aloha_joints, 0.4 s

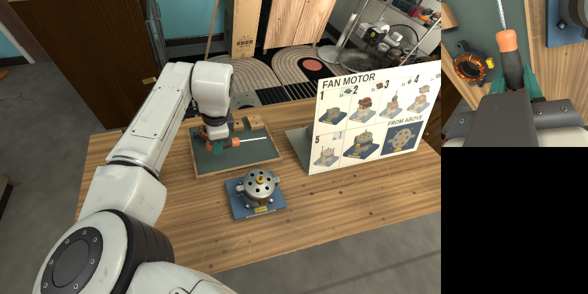R joints -60 71 89 83 -71 -88 66, 835 128 107, 2 0 -100, -100 -2 -2, 32. Torso joints 488. Base. Head -12 56. Camera 512 181 577, 55 -11 -83, -20 -98 0
[-1.039, 1.242, 1.546, 1.446, -1.233, -1.537, 1.146, 0.34, 0.488, 0.000, 0.000, 0.000, -0.204, 0.973]

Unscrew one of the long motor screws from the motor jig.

[-1.052, 1.300, 1.507, 1.574, -1.206, -1.473, 1.373, 0.00, 0.488, 0.000, 0.000, 0.000, -0.203, 0.973]
